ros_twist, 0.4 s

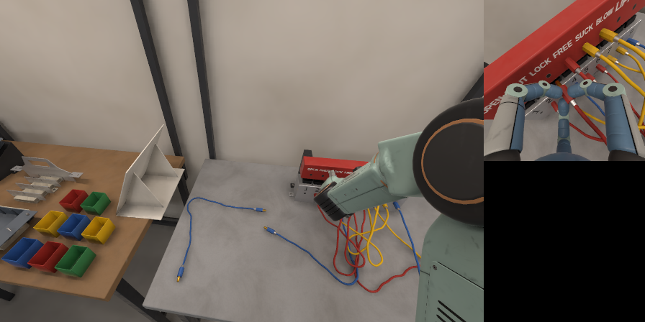R 576 -54 1027, 75 -37 -55, -67 -41 -62, 12, tips 0 -12 131, 13 7 131, -14 7 132. Base. Camera 54 222 1565, 75 11 -66, 14 -99 0

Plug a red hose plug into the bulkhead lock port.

twist: {linear: {x: 0.000, y: 0.000, z: 0.000}, angular: {x: 0.00, y: 0.00, z: 0.00}}
gripper: {position: 0.000}
thumb: {thumb_x: 0.000, thumb_y: -0.003, thumb_z: 0.002}
index: {index_x: 0.000, index_y: 0.000, index_z: 0.000}
middle: {middle_x: 0.000, middle_y: 0.000, middle_z: 0.000}
cmd_vel: {linear: {x: 0.000, y: 0.000}, angular: {z: 0.000}}
